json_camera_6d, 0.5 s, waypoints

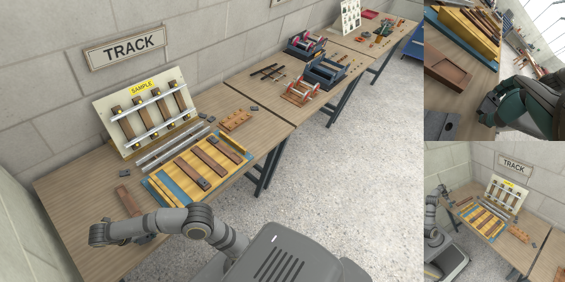R -260 374 913, -2 66 75, 90 -31 30, 43, tips 13 10 104, 17 66 105, 3 66 105. Base. Camera 969, 4 -67 -74
{"arm": {"position": [-0.260, 0.374, 0.913], "rotation": [-0.430, -0.680, 0.594, 0.903, -0.310, 0.298], "gripper": 0.043, "thumb": [0.013, 0.010, 0.104], "index": [0.017, 0.066, 0.105], "middle": [0.003, 0.066, 0.105]}, "base": [0.000, 0.000, 0.000]}

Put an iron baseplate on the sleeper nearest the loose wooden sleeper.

{"arm": {"position": [-0.241, 0.307, 0.925], "rotation": [-0.711, -0.538, 0.453, 0.703, -0.520, 0.486], "gripper": 0.028, "thumb": [0.014, 0.036, 0.099], "index": [0.017, 0.049, 0.101], "middle": [0.003, 0.055, 0.102]}, "base": [0.000, 0.000, 0.000]}
